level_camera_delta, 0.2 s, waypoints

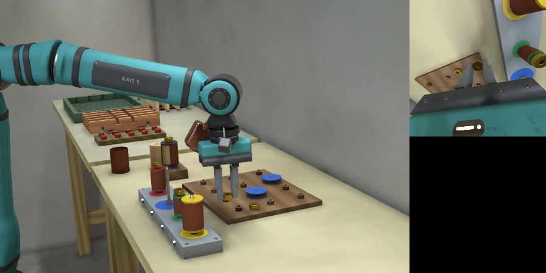R 27 442 1260, 1 100 0, -98 1 -21, 22. Camera 517, -1 24 97, 100 5 0

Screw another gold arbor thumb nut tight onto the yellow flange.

R457444436499458500478
